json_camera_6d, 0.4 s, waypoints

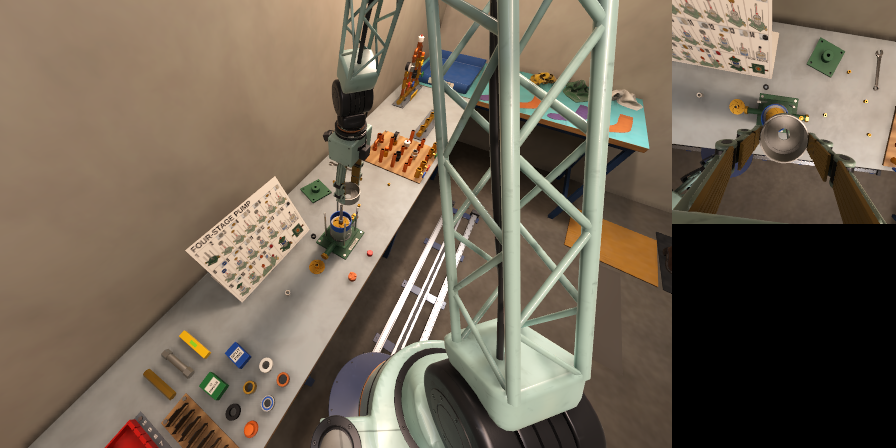R 45 -127 888, 1 57 82, 55 -70 47, 88. Base. Head -2 55. Camera 1762, 0 -58 -82
{"arm": {"position": [0.045, -0.127, 0.888], "rotation": [-0.838, -0.443, 0.318, 0.545, -0.695, 0.469], "gripper": 0.088}, "base": [0.000, 0.000, 0.000], "head": [-0.038, 0.955]}

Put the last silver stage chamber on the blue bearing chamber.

{"arm": {"position": [0.021, -0.103, 0.894], "rotation": [-0.839, -0.444, 0.315, 0.544, -0.686, 0.483], "gripper": 0.078}, "base": [0.000, 0.000, 0.000], "head": [-0.037, 0.955]}
